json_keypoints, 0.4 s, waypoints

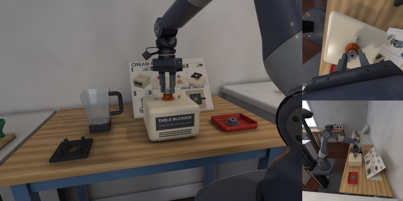R 519 118 174, 0 0 -100, 83 55 0, 35. Camera -112 303 335, 94 -17 -29, -20 -98 -5
{"arm": {"points": [519.0, 117.8, 293.7, 495.6, 102.5, 173.8, 541.4, 133.0, 173.6]}}

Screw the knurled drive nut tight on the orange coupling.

{"arm": {"points": [519.2, 116.8, 293.9, 516.8, 107.5, 173.9, 520.5, 127.1, 174.0]}}
